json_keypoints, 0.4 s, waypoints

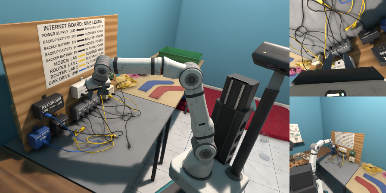R 427 -468 974, -4 -48 -88, 100 -8 1, 34. Base. Camera 833 341 1457, -61 -64 -47, -76 64 10
{"arm": {"points": [430.9, -410.5, 1078.6, 399.8, -466.2, 973.4, 453.5, -470.7, 973.7]}, "base": [0.0, 0.0, 0.000]}

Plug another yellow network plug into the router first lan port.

{"arm": {"points": [514.8, -402.6, 1036.1, 467.1, -438.1, 928.4, 515.4, -461.8, 928.3]}}
